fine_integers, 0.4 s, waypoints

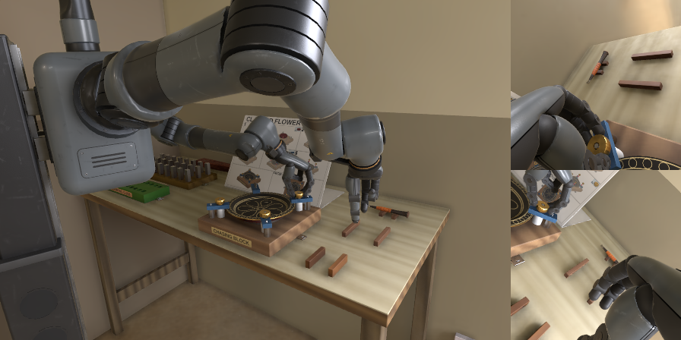R 527 -283 144, 0 -1 -100, 82 57 0, 44, tips 16 16 123, 26 77 124, 6 77 125, -13 40 66. L 565 -16 99, 0 0 -100, -96 28 0, 20, tips 16 -29 123, 25 -66 124, 6 -66 123, -13 -41 59. Base. Camera -27 -775 469, 48 82 -29, 85 -52 -4
52728,-28294,14388,14548,27774,-113,4420,1640,1629,12342,2632,7730,12426,560,7668,12464,-1311,4020,6639,56491,-1627,9897,-18910,25078,-25,2019,1603,-2945,12258,2531,-6641,12350,560,-6587,12331,-1331,-4062,5864,0,0,0

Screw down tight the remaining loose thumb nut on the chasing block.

52768,-28289,14359,14550,27779,-117,4424,1575,1553,12353,2621,7711,12424,560,7656,12426,-1339,4096,6568,56886,-1565,9985,-15454,27359,35,473,2164,-6647,10496,2436,-4901,11768,560,-4819,11543,-1326,-4146,5725,-1,0,3
